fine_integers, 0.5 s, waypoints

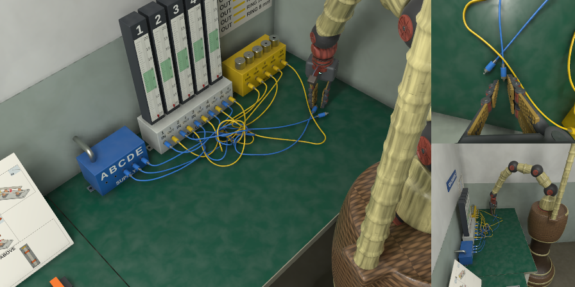R 657 -105 21, 4 -4 -100, 74 68 0, 21. Base. Camera -396 584 1186, 64 -20 -74, -36 -93 -6
65699,-10515,2106,12463,28306,-328,2118,0,0,0

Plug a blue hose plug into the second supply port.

62931,-7140,2081,12438,28255,-330,2126,-10,-5,-1
